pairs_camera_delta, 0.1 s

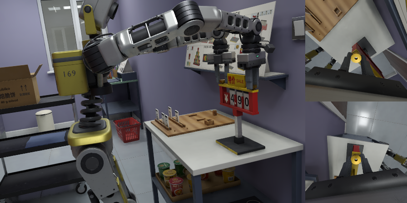R 370 -60 1024, 11 97 20, -79 21 -58, 27. L 309 -96 1224, 11 97 20, 80 4 -59, 29. Base. Camera 465, -11 -97 -20

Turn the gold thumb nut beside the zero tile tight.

R: position x=+0 y=+1 z=+0 rotation rx=+2.9 ry=+27.3 rz=+5.7 grip=-27 | L: position x=+0 y=+1 z=+0 rotation rx=+2.9 ry=+27.2 rz=+5.7 grip=-10 | base forward=+0 left=+0 turn_left=+0.0
